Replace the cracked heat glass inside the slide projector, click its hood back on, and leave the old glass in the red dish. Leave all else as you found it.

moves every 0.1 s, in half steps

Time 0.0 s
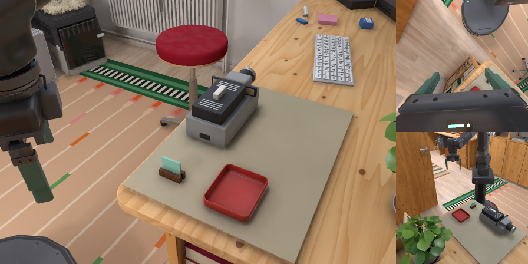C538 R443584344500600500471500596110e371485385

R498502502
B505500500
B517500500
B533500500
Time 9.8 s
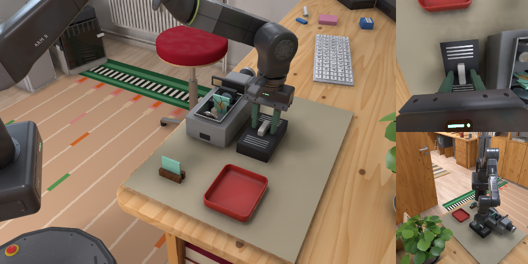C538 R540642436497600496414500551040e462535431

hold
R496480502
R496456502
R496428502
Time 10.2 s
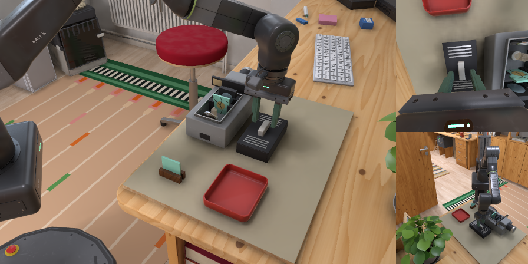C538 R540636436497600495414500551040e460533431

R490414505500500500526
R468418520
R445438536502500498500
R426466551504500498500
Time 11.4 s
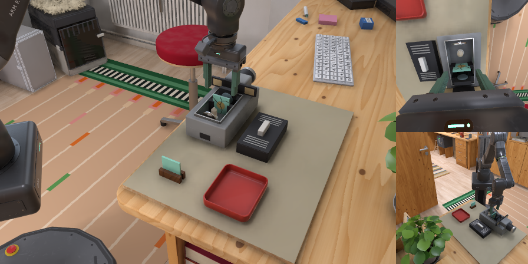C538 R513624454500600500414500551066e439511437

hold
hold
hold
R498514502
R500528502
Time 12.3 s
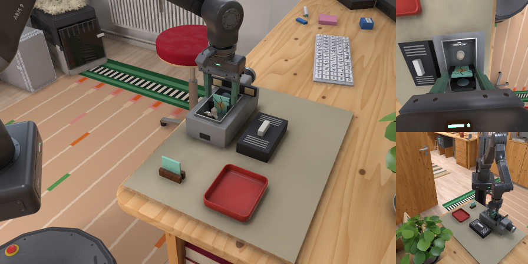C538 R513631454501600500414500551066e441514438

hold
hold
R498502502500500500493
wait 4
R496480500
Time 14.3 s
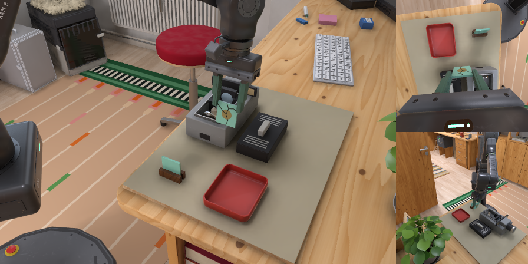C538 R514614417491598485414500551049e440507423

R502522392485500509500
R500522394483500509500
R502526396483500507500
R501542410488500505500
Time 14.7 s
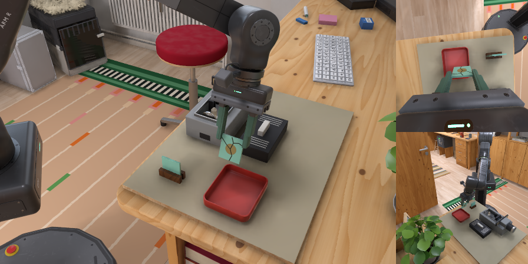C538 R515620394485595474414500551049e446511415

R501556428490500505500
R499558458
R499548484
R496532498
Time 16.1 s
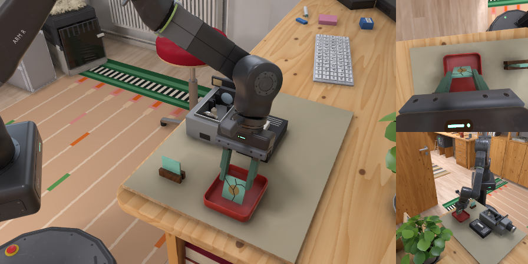C538 R517640386484595473414500550049e457523412

R514526529523500486500
R512536531529500484504
R510542525529500484500
R505542514523500486500
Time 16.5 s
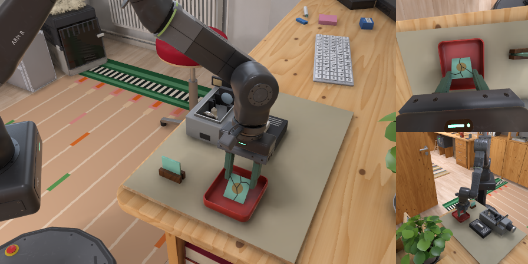C538 R521646392494599490413500550050e457523410

R499534508517500489500
R498524504513500493500
R496514502508500497510
R496510502504500498509
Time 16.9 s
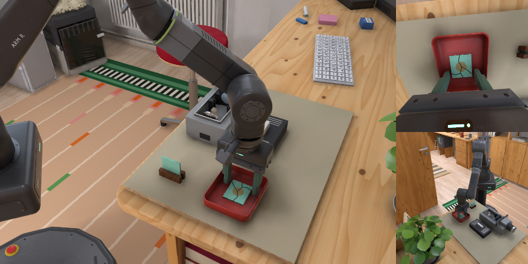C538 R521650393499600500413500550060e458524407

hold
hold
hold
hold
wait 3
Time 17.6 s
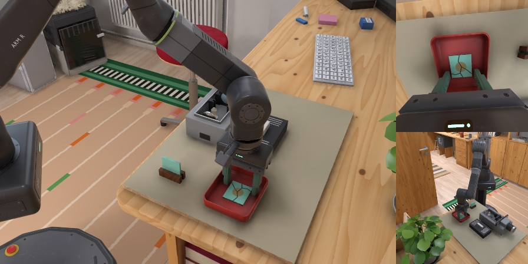C538 R521651393500600500413500550059e458524407

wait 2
R498482500
R496458502
R492434501
R486422505500500500507
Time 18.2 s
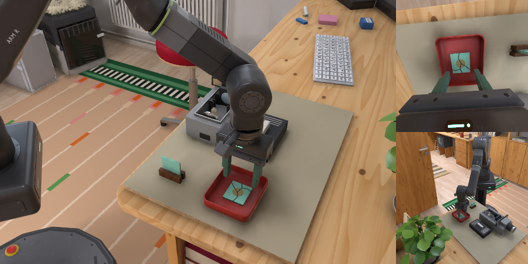C538 R521642393500600500413500550059e454519407

R461426511
R434444519
R416470526
R408492529
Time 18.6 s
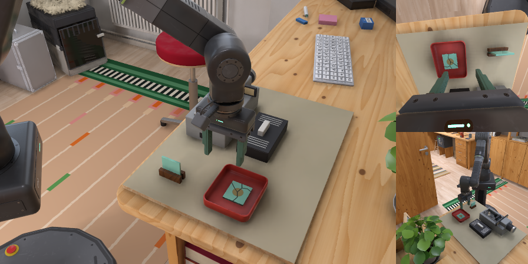C538 R508629397500600500413500550066e441506409

R404500529
R404502527
R410504525
R420506524
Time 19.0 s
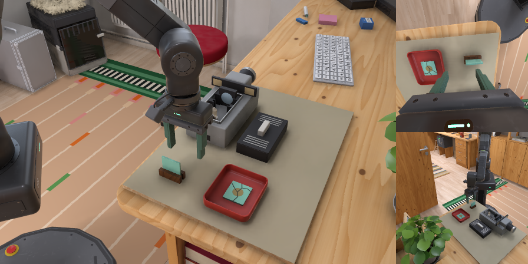C538 R488630402500600500413500550066e430498412

R445516516
R471526508
R490522505
R496514504
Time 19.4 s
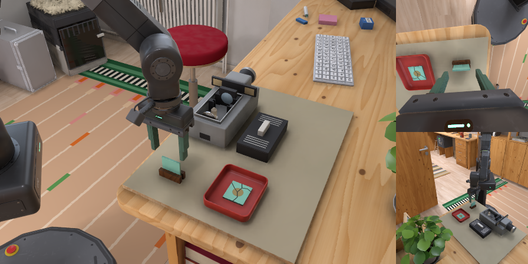C538 R480634405500600500413500550066e429498413

hold
R498502500
hold
hold
R498516500
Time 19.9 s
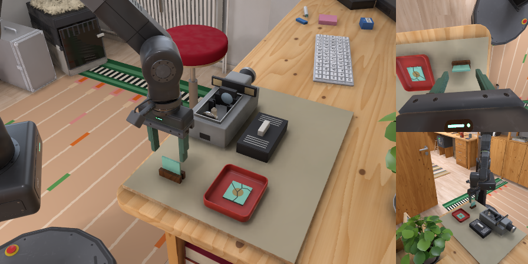C538 R480634405500600500413500550066e430498413

R500530500
R500532500
R500526500500502500478
R498518500
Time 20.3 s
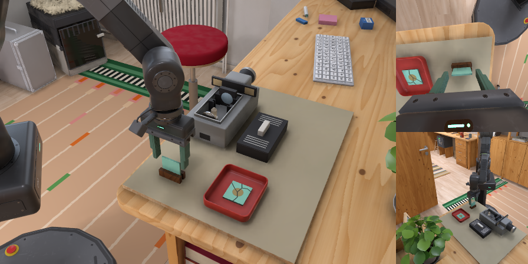C538 R481640404500600500414500551066e435502414

R498512500
hold
R498502502
hold
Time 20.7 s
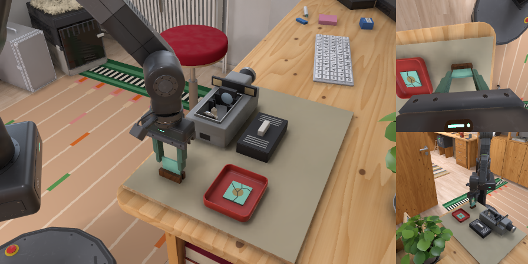C538 R481642404500600500414500551049e436502414

hold
hold
R498502502500500498490
hold
hold
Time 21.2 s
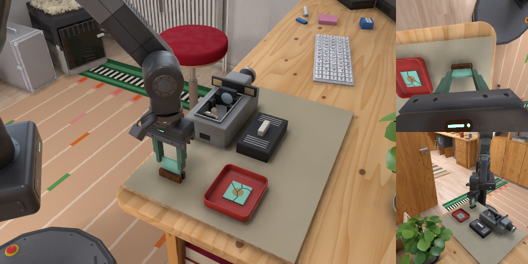C538 R481642404500600500414500551049e436502414

R498482502
R498458502
R498436502500500500500
R500424504
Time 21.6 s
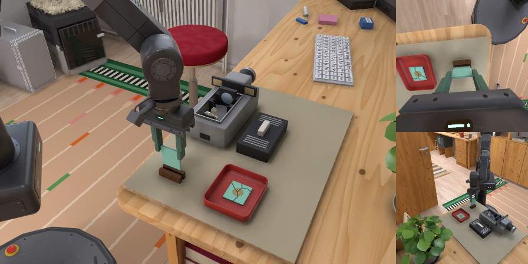C538 R481631404500600500414500551049e429498413

R505420512
R512424523
R523434540
R532446555
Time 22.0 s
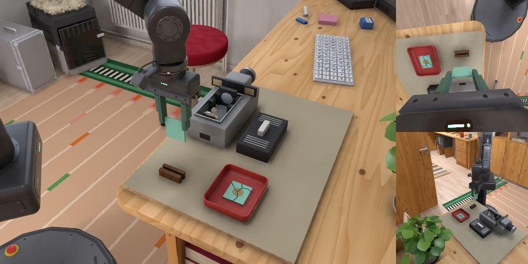C538 R485615411500600500414500551049e418492413

R541464569
R548480582
R552494586
R552500586
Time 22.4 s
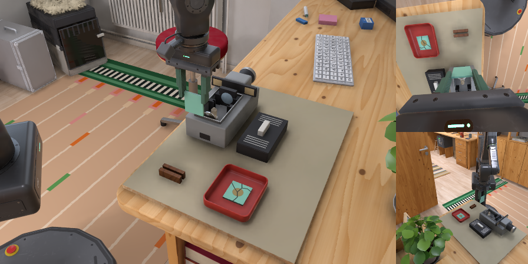C538 R496611428500600500414500551049e422494420

R552502586
R550502586
R548502582
R546506578
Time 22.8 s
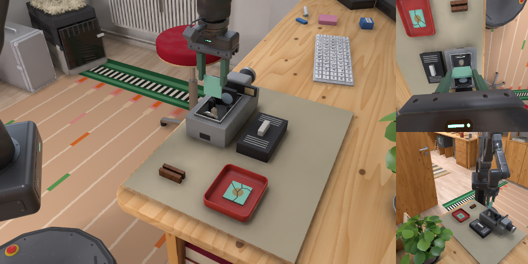C538 R508611447500600500414500551049e430501429

R536522561
R523536542
R510540521500498498500
R501538508
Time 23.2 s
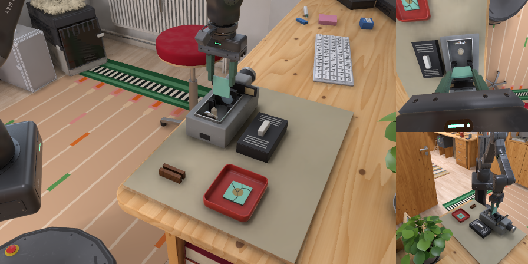C538 R513619455500600500413500550049e436508436

R498528502
R498514500
R498506500
hold
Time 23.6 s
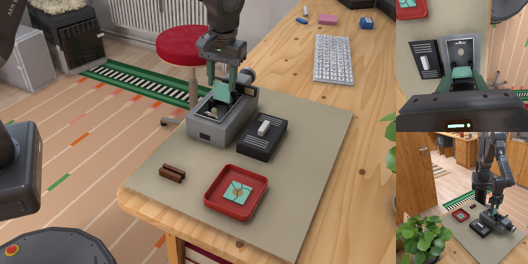C538 R513621455500600500413500550049e438510436

hold
hold
R496504502
R496508500500502502500
R496510500
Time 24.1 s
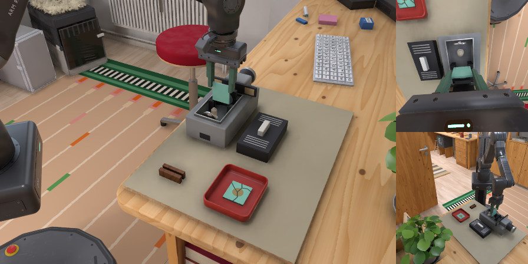C538 R513623454499600500414500551049e438510437

R498512500
R498512502
R498512502
R496510502
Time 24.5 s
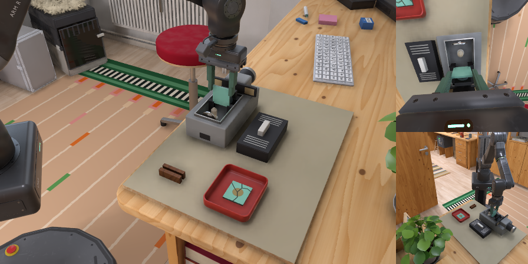C538 R513625454499600500414499551049e439511437

R496510500
R496512500
R498512502
R498512502
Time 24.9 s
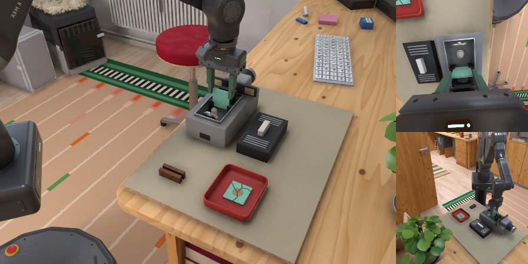C538 R513627454499600500414500551049e440512437

R498512502
R498510502
R496510500
R496510500
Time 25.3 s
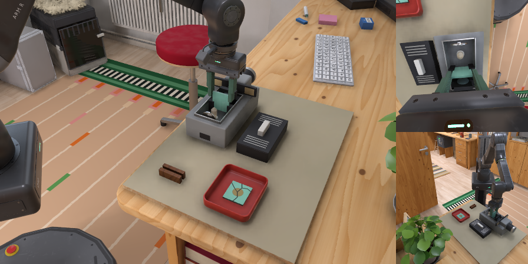C538 R513630454500600500414500551049e441513438

R498512502
R498512502
R498512502
R498508502500500500514
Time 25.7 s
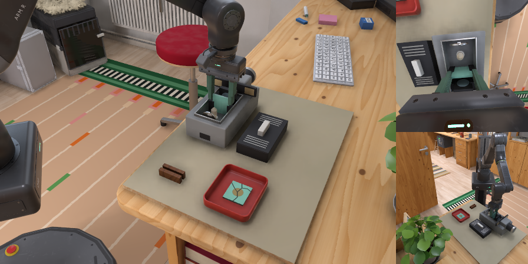C538 R513632454499600500414499551049e442515438

hold
hold
hold
hold
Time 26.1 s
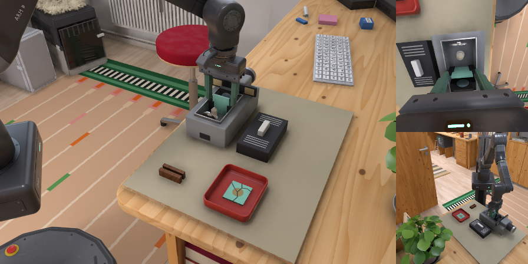C538 R513632454499600500414499551063e442515438

hold
hold
hold
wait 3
R498480500
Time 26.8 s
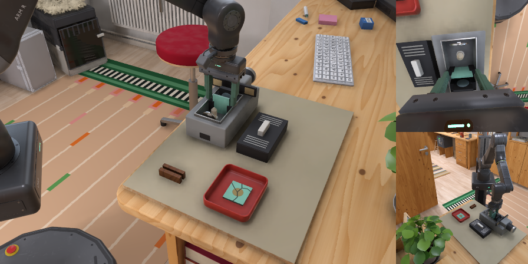C538 R513632454499600500414499551063e442515438

R500460498
R517446487
R536446475
R557466458
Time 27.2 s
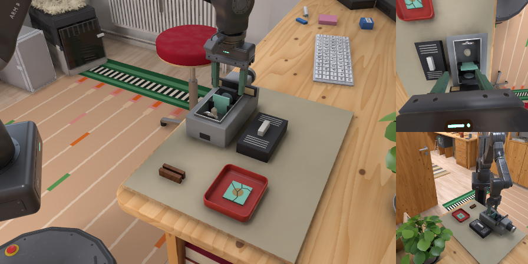C538 R519620450499600500414499551063e441512435

R572490449500500498479
R580506444
R576514447
R557536458
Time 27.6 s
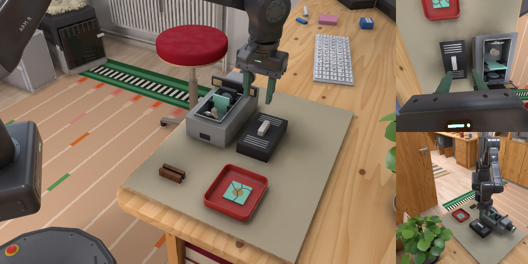C538 R536622438500600500414499551042e451520430

R538558473
R517556487
R502542496
R498526502
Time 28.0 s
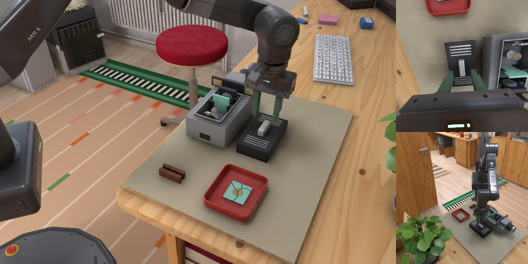C538 R540633435500600500414500551042e458528429

R498516502
R498506502
hold
hold
R496516502
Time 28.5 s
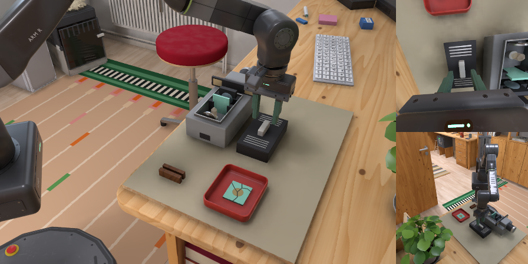C538 R540634435500600500414500551042e458529429

R496530502
R498534502
R498528502500500500460
R498520502500500500460
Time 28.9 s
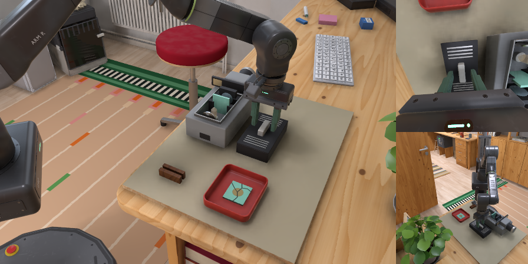C538 R540641435500600500414500551042e460533430

R498512500498500500460
hold
R496502502500500498465
hold
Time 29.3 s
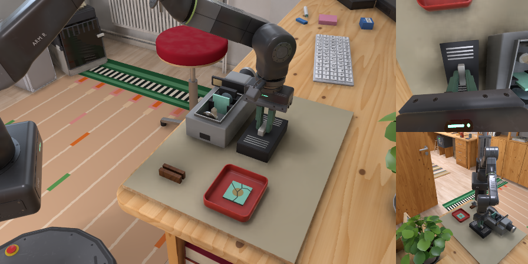C538 R540642435500600500414501551015e461533430

hold
hold
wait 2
R498480502
R498456502
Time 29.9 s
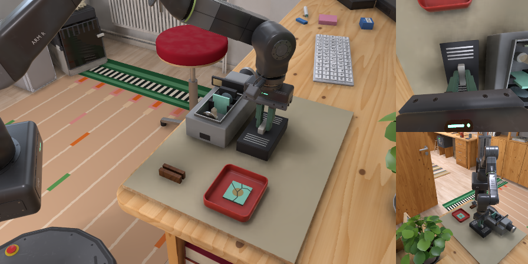C538 R540639436501600500414501551015e460532430

R498428500500500500500
R496408500
R494398504
R487402509
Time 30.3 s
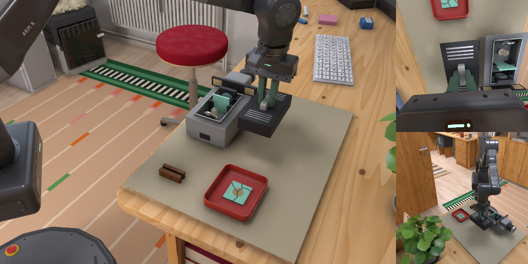C538 R539619436500600500414500551015e454523428

R462422523
R437444537
R420470548
R414492552
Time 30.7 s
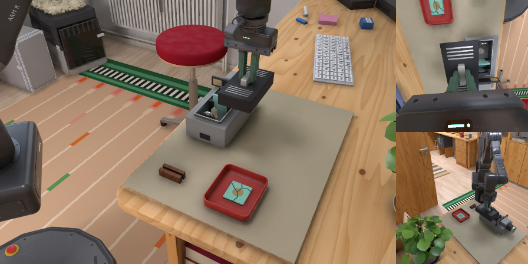C538 R525609444501600500414501551015e443512430

R418504550
R429512543
R450528528
R471542516
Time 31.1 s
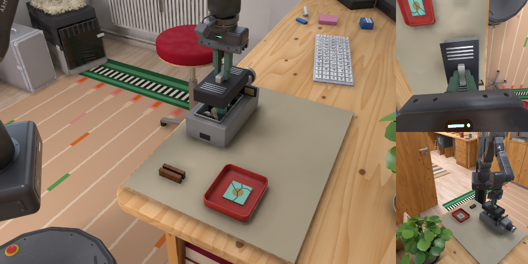C538 R512613452500600500414501551015e434506433

R487546507
R496540504
R498528502
R498516500
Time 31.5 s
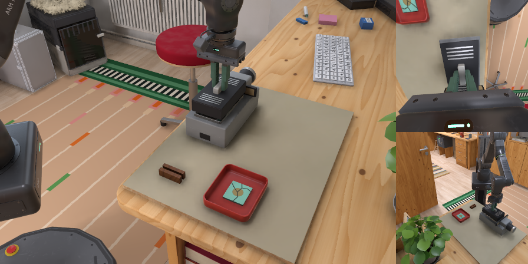C538 R512621453500600500414500551015e437509435

hold
hold
hold
R496504502498500500500
R496508502
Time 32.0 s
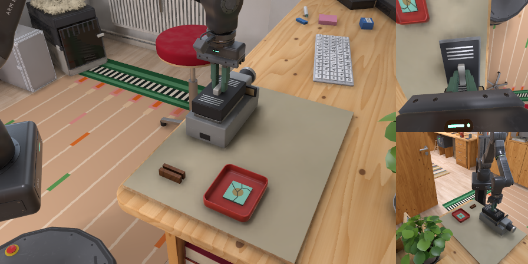C538 R512622453500600499414501551015e437509436

R498510502
R498510500
R498510500
R498512502
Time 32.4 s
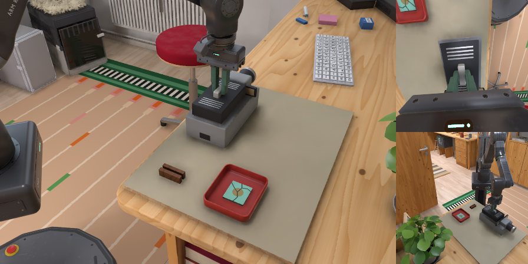C538 R512624452500600499414501551015e438510436

hold
hold
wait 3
R496506502
R496512502
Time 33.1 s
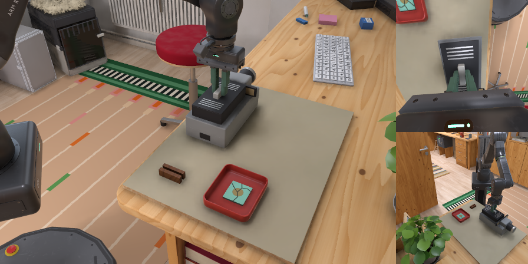C538 R512624452500600499414501551015e438510436

R498518502
R498522502
R498522502500500500500
hold
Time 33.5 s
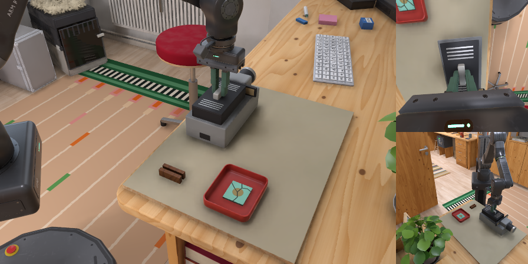C538 R512625452500600499414501551015e439511436

R498514502
R498504502
R498498502
R498494502
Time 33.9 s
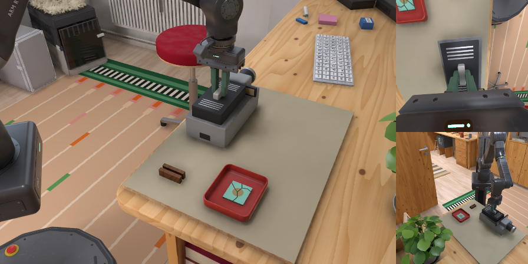C538 R512625452500600499414500551015e438510436

hold
hold
R496500500
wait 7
R498500502500500500527
hold
hold
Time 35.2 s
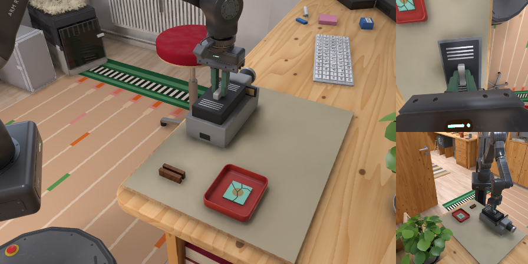C538 R512625452500600499414500551015e438510436

hold
hold
R496502500
hold
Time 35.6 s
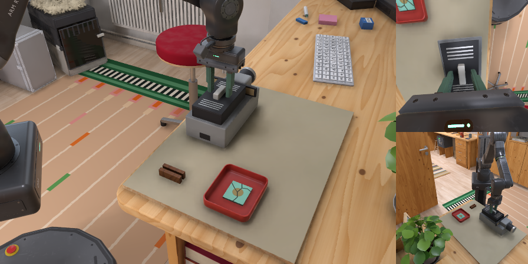C538 R512625452500600499414500551042e438510436

hold
R498498502
R498478502
R496456504
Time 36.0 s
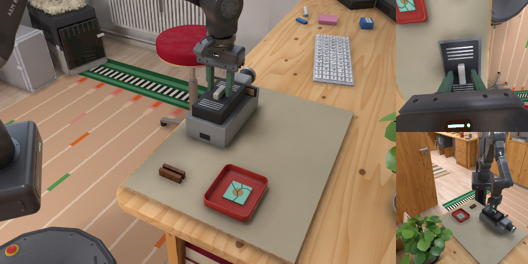C538 R512623452500600499414500551042e438509436

R490434501
R484420497500500500540
R471422492500500500540
R459434489500500500540
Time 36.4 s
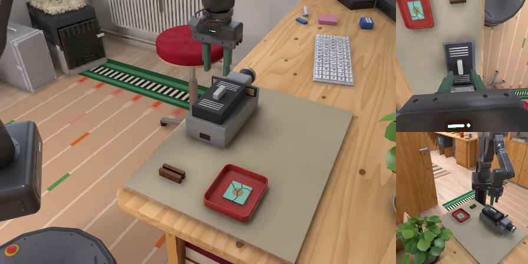C538 R508606451500600500414500551049e429502432

R459454489500500500540
R469474492498500500540
R478488494
R486494499
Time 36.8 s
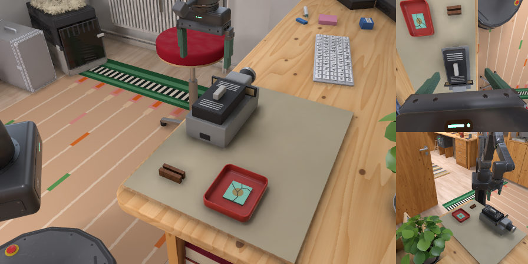C538 R502599449500600499414501551110e422496429

hold
hold
hold
hold
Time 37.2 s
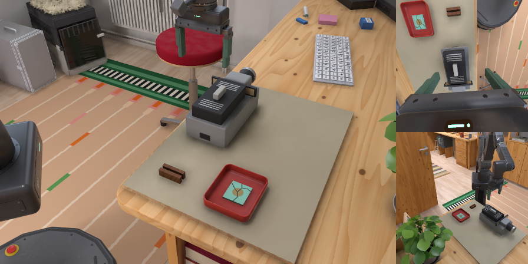C538 R501599449500600499414501551110e421496428

hold
hold
hold
hold
